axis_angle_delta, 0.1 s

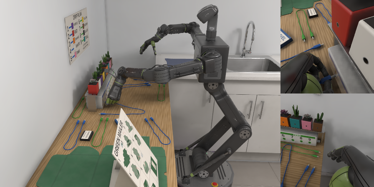R 430 -300 198, 11 41 -90, 96 -27 0, 96, tips 15 -12 123, 21 106 124, 4 106 125, -13 107 122, -28 104 102. L 674 225 17, 46 -20 -87, -4 -98 20, 1, tips 18 -35 106, 19 -58 108, 6 -45 63, -10 -43 56, -22 -42 51. Base. Camera 376 1712 764, 5 -91 -41, -100 -6 -1

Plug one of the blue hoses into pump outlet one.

right position: 0.0 0.0 0.0; thumb: 0.0 0.0 0.0; index: 0.0 0.0 0.0
left position: 0.1 -0.1 0.5; gripper: 0.0; thumb: 0.1 -0.4 -0.1; index: 0.1 0.4 -0.2; middle: 0.0 0.1 0.1; ring: 0.1 0.0 0.0; little: 0.1 0.1 0.1
base: 0.0 0.0 0.0
